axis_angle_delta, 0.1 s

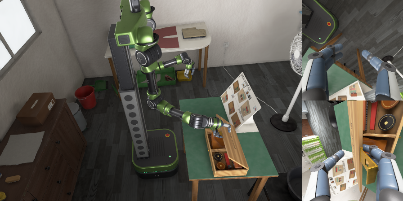R 510 -479 1011, 59 -2 -81, -81 3 -59, 41, tips 0 -29 146, 12 29 147, -12 29 147. L 421 308 911, 0 0 -100, 79 61 0, 46, tips 0 32 146, 12 -31 147, -12 -31 146. Base. Camera 128 -1340 2151, -5 74 -67, 99 -4 -11

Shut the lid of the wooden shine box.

right position: -4.7 0.1 -3.3; rotation: -0.06 -1.00 -0.06 8.5; gripper: 4.0; thumb: 0.0 0.0 0.0; index: 0.0 -0.1 0.0; middle: 0.0 0.0 0.0
left position: 0.0 0.0 0.0; gripper: 4.6; thumb: 0.0 0.0 0.0; index: 0.0 0.0 0.0; middle: 0.0 0.0 0.0
base: 0.0 0.0 0.0
